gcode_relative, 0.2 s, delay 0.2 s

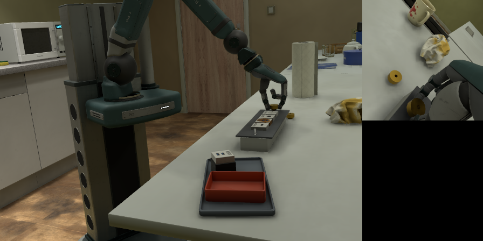R 451 331 59, 0 0 -100, 78 62 0, 11, tips 9 28 125, 20 64 126, 6 44 71. Base. Camera 1216 -565 318, -80 55 -24, 58 81 -8

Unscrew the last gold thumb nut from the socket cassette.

G91 G1 X0.0 Y0.0 Z0.0 A0.0 B0.0 C0.0 S0.0
M100 (thumb) -2.3 2.6 1.0
M100 (index) 1.1 -1.4 0.1
